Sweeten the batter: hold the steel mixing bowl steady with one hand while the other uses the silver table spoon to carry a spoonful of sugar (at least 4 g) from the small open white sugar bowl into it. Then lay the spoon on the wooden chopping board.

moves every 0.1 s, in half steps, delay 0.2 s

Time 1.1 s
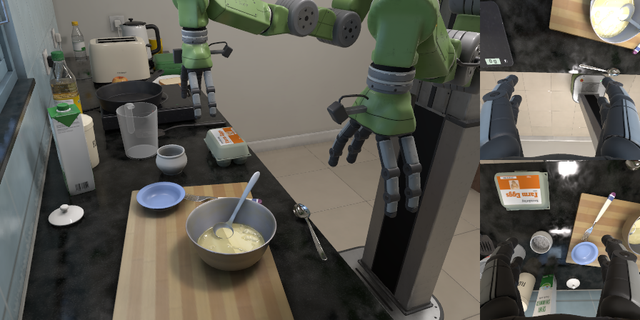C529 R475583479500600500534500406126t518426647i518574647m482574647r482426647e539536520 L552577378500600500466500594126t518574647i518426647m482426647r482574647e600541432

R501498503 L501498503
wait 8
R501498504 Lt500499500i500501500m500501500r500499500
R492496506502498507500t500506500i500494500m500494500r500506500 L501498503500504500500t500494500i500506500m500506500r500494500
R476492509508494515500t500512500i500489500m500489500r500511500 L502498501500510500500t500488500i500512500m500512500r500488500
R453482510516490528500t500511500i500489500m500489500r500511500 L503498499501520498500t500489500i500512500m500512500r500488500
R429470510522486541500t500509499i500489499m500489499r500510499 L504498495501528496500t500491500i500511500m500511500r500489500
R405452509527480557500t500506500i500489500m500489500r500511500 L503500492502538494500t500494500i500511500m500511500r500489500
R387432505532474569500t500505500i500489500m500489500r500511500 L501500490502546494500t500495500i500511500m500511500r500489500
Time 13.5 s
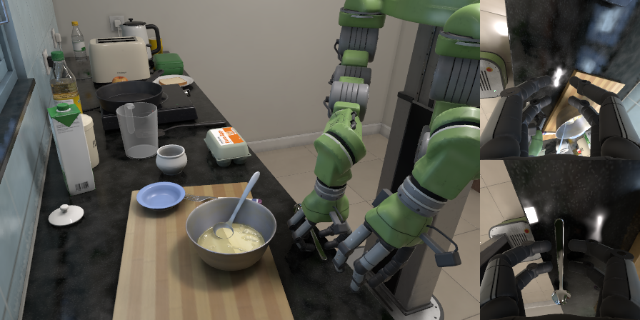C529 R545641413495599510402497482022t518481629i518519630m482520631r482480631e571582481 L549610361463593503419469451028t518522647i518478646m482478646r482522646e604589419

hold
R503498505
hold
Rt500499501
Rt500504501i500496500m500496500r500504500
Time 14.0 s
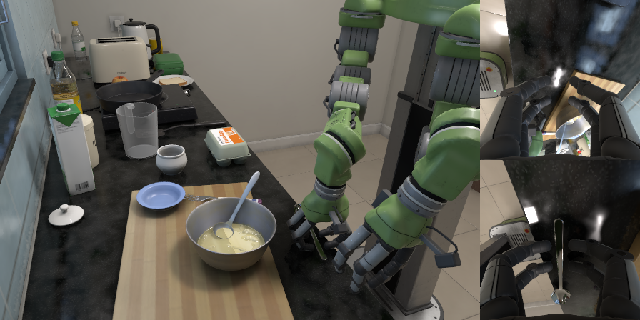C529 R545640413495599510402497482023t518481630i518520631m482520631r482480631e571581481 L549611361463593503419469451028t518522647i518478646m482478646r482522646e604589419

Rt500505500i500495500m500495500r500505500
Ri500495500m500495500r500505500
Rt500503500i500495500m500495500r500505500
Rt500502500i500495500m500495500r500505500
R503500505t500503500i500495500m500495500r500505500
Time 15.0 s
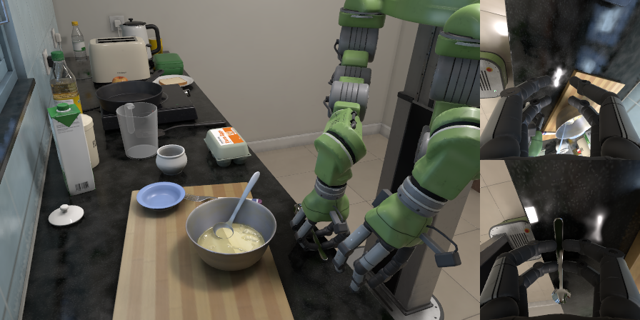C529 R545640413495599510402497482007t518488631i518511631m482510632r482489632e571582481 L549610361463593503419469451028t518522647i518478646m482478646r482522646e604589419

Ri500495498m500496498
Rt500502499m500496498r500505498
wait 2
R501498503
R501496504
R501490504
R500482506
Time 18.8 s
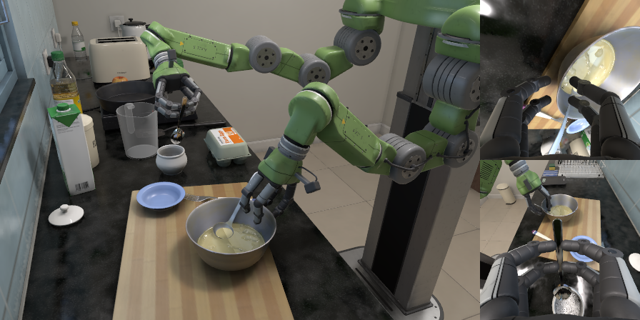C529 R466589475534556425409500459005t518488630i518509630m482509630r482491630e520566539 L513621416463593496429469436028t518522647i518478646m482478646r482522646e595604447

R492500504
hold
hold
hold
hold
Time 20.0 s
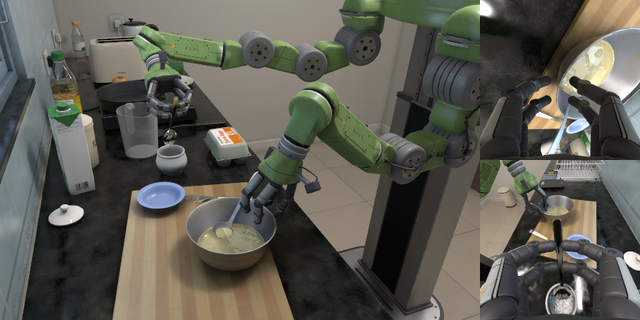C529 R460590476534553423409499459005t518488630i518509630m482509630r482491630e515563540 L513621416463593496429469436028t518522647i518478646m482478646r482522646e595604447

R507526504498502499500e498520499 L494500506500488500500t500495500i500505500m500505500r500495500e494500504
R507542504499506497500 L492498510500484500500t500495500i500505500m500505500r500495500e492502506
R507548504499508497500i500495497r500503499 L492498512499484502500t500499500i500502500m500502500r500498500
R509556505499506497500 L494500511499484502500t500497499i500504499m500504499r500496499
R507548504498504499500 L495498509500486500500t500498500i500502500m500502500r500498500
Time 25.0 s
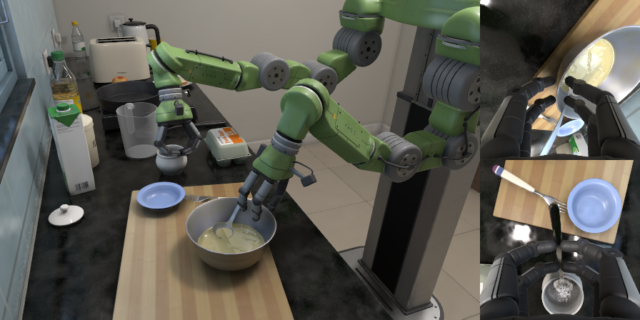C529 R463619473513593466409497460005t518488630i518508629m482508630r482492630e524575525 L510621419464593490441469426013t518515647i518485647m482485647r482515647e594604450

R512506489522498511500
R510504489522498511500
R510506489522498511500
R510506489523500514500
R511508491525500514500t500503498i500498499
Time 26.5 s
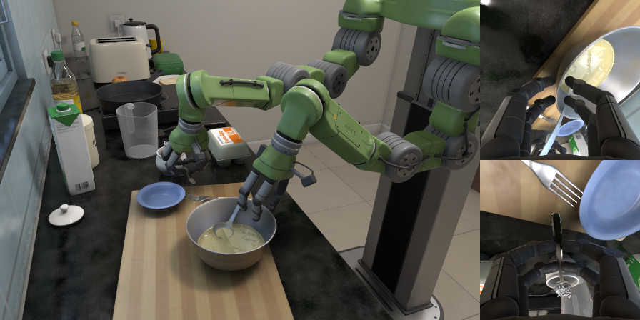C529 R466626468482595526411495455005t518488630i518509629m482509630r482491630e535577503 L511621418464593490441469426013t518515647i518485647m482485647r482515647e594604450

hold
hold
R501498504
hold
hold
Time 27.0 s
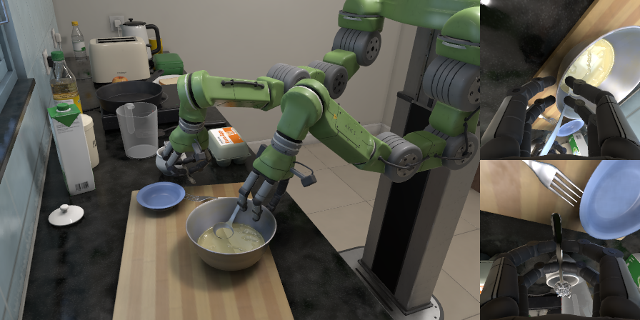C529 R466626468481595526411494455005t518488630i518509629m482509630r482491630e535577503 L511621418464593490441469426013t518515647i518485647m482485647r482515647e594604450

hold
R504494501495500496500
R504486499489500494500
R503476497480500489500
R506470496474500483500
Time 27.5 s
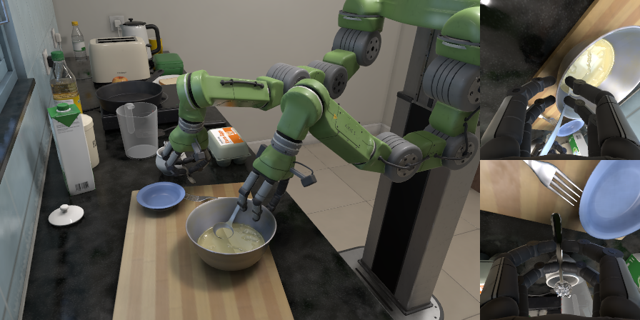C529 R466626468482595525411495455005t518488630i518509629m482509630r482491630e535577504 L511621418464593490441469426013t518515647i518485647m482485647r482515647e594604450

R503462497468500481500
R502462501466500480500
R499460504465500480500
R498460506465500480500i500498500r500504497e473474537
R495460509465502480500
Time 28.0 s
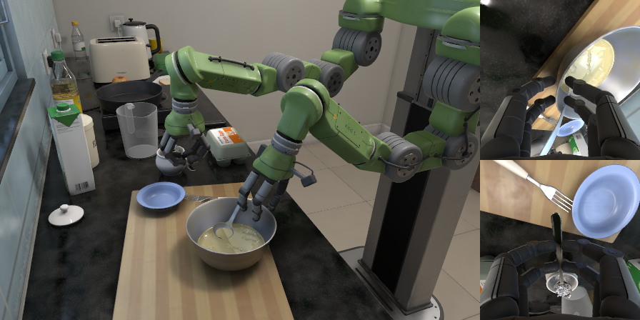C529 R466618466495600502410496456005t518488629i518509629m482509630r482491630e531571510 L511621418464593490441469426013t518515647i518485647m482485647r482515647e594604450

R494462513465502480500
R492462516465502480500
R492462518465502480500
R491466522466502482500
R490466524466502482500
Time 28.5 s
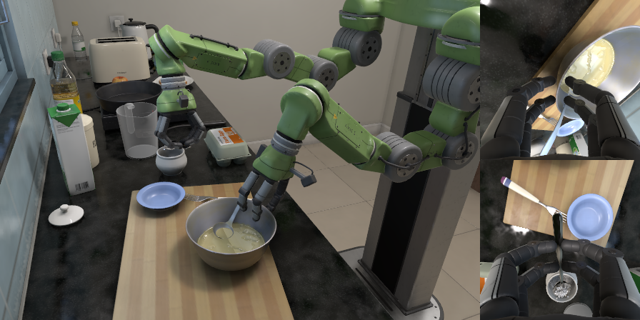C529 R465609467510596474409498458005t518489629i518510631m482509631r482491630e525564521 L511621419464593490441469426013t518515647i518485647m482485647r482515647e594604450

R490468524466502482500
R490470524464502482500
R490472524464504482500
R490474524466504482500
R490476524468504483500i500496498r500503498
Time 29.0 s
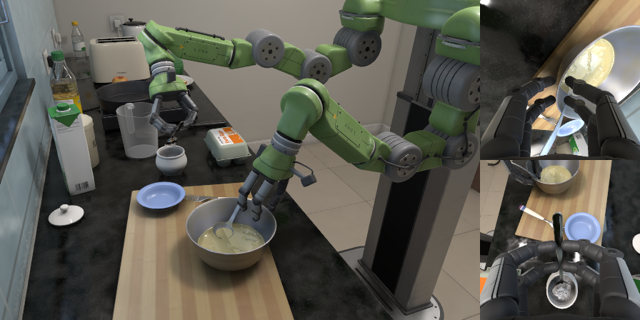C529 R462600472525578443408500460005t518489629i518510631m482509631r482491630e519559532 L510621419464593490441469426013t518515647i518485647m482485647r482515647e594604450

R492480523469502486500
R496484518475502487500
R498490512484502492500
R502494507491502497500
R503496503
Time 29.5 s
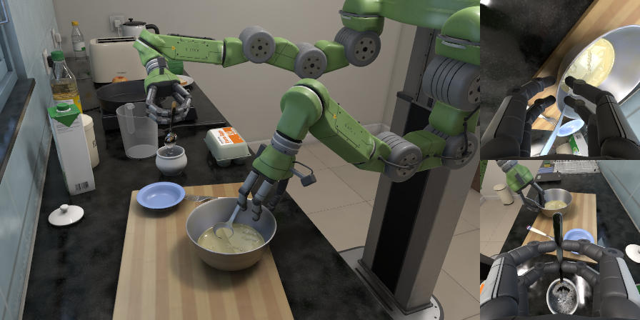C529 R459593477533555423408502462005t518489629i518510631m482509631r482491630e515559540 L510621419464593490441469426013t518515647i518485647m482485647r482515647e594604450

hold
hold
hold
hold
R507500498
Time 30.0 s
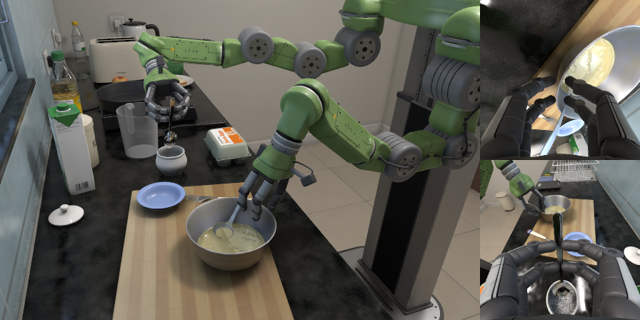C529 R458593478533551421407502463005t518489629i518510631m482509631r482491630e514560542 L510621419464593490441469426013t518515647i518485647m482485647r482515647e594604450

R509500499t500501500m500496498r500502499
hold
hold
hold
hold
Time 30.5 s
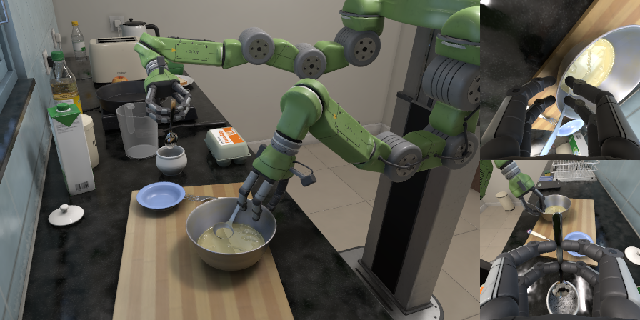C529 R459593477533551421407502463005t518488629i518510631m482509630r482491630e515560541 L510621419464593490441469426013t518515647i518485647m482485647r482515647e594604450

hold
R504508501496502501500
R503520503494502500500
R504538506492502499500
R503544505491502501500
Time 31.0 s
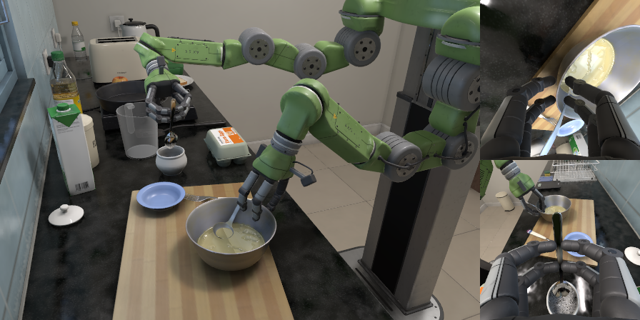C529 R459593477533551420407502463005t518488629i518510631m482509630r482491630e515561542 L510621419464593490441469426013t518515647i518485647m482485647r482515647e594604450

R505546504
R504538501499502502500
R504530501504502501500
R504526501508500503500i500496497
R506522500513500506500
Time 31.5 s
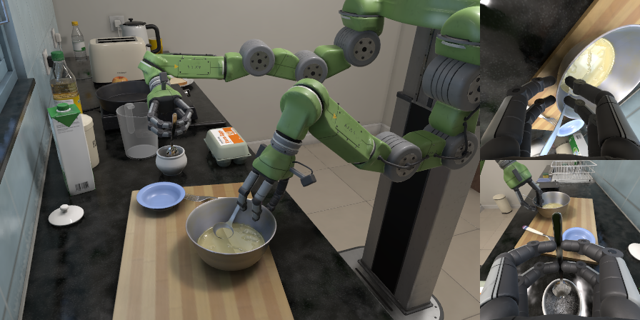C529 R459604478531547417407499464005t518488629i518510631m482509630r482491630e516570543 L510621419464593490441469426013t518515647i518485647m482485647r482515647e594604450

R508518496516500509500
R508514494520500511500
R506510494523500512500
R505506497522500509500
R504498501516500508500
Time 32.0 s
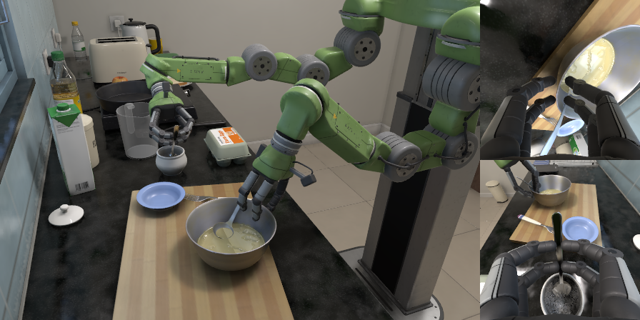C529 R459610478528557423407498464005t518488629i518509630m482509630r482491630e518573541 L510621419464593490441469426013t518515647i518485647m482485647r482515647e594604450

R503488503
R503478503496500499500
R501472503485500493500
R501474504477500488500
R501480504475500487500
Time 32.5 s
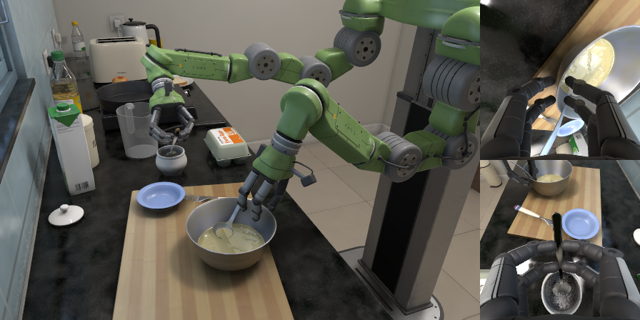C529 R459609477525566430407498464005t518488629i518509630m482509630r482491630e519571539 L510621419464593490441469426013t518515647i518485647m482485647r482515647e594604450

R503490505477500488500
R504500501
R507510498
R508518496505500504500
R508522494512500508500
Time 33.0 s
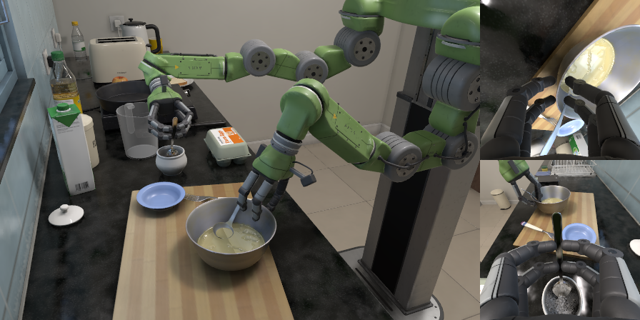C529 R459606478531550419407500464005t518488629i518509630m482509630r482491630e516570542 L510621419464593490441469426013t518515647i518485647m482485647r482515647e594604450

R508518490520500511500
R510518489525500513500
R511518487529500514500
R511518487529500514500
R508518490529500514500
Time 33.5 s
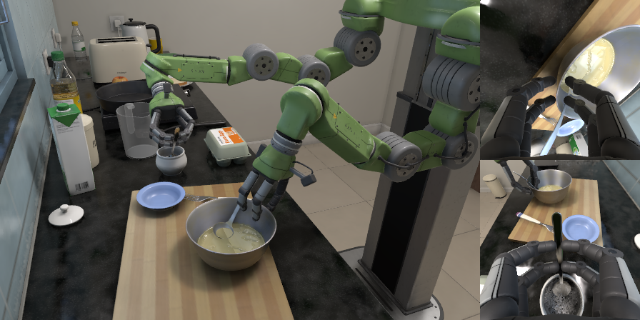C529 R460611476527562426407498464005t518488629i518509630m482509630r482491630e519572539 L510621419464593490441469426013t518515647i518485647m482485647r482515647e594604450

R506518494529500514500
R506516496529500514500
R505512497527500513500
R507510498520500511500
R505504497514500509500
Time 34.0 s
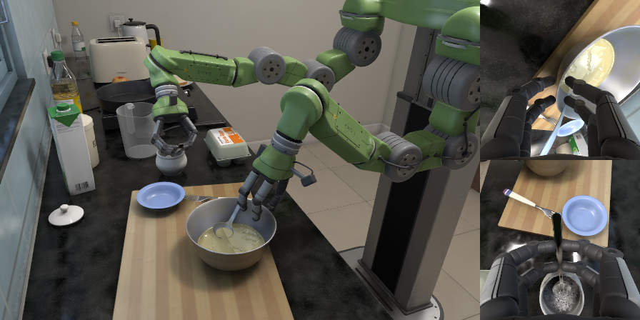C529 R461617474518581445407496463005t518488629i518509630m482509630r482491630e523573533 L510621419464593490441469426013t518515647i518485647m482485647r482515647e594604450

R504502499
R504498501504500501500
hold
hold
hold
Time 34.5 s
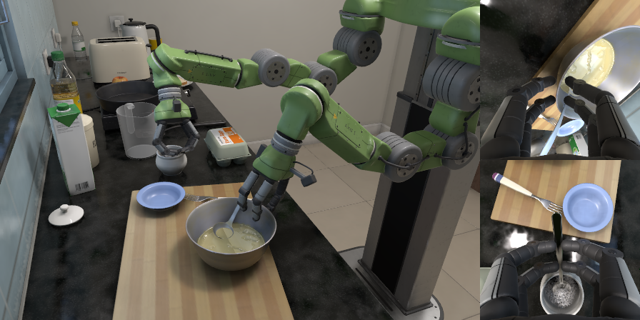C529 R461619474514588455407495463005t518488629i518509630m482509630r482491630e524573530 L511621419464593490441469426013t518515647i518485647m482485647r482515647e594604450

hold
R501496503
hold
hold
R502498501
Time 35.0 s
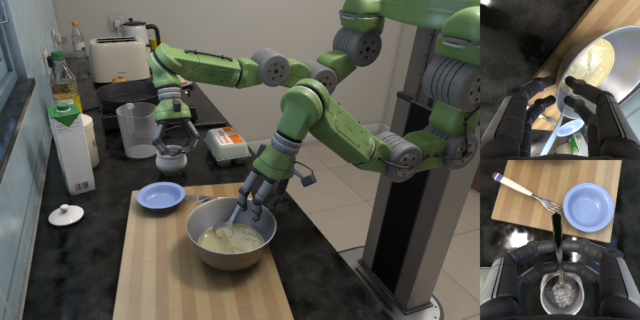C529 R461619474514588455407496463005t518488629i518509630m482509630r482491630e524573529 L511621419464593490441469426013t518515647i518485647m482485647r482515647e594604450

hold
hold
hold
Rt500501500i500495497m500496497
hold
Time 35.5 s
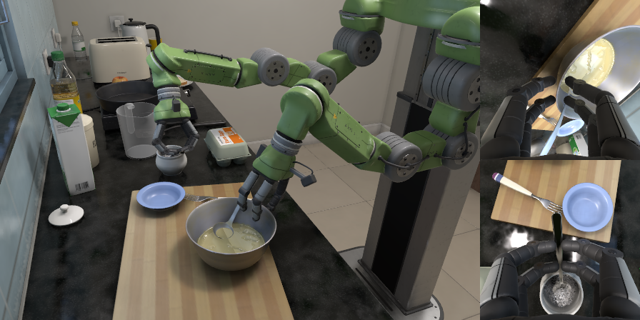C529 R461619474514588455407495463005t518488629i518509630m482509630r482491630e524573529 L510621419464593490441469426013t518515647i518485647m482485647r482515647e594604450

hold
hold
hold
hold
hold
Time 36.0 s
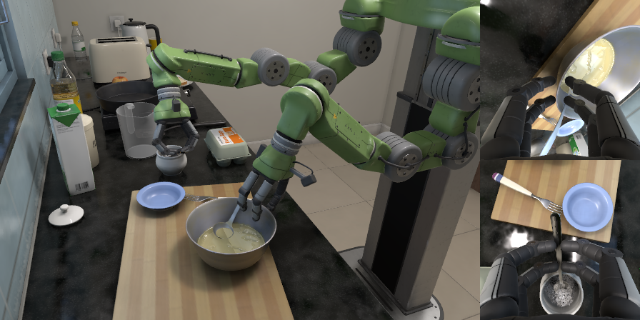C529 R461619474514588455407495463005t518487630i518509629m482508630r482490631e524573529 L510621419464593490441469426013t518515647i518485647m482485647r482515647e594604450

Ri500497498m500497498
hold
hold
hold
hold
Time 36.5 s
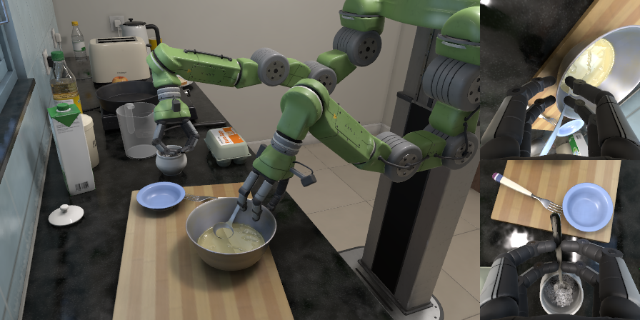C529 R461619474514588455407496463005t518487630i518509629m482508630r482490631e524573529 L510621419464593490441469426013t518515647i518485647m482485647r482515647e594604450

hold
hold
Rt500503498i500497499
hold
hold
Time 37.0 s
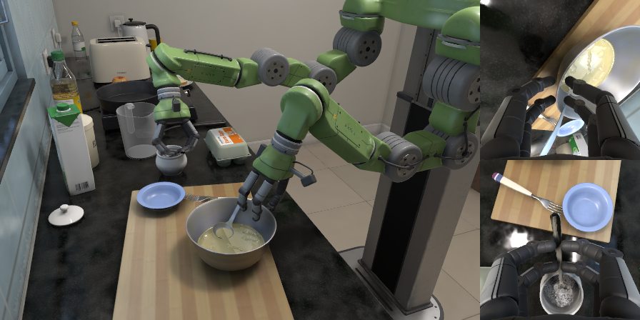C529 R461619474514588455407495463005t518487630i518509629m482508630r482490631e524573529 L510621419464593490441469426013t518515647i518485647m482485647r482515647e594604450

R502500501503500503500
R502502501508500507500e503510491
R505504497516500509500
R506504496522500511500
R507502492523502512500
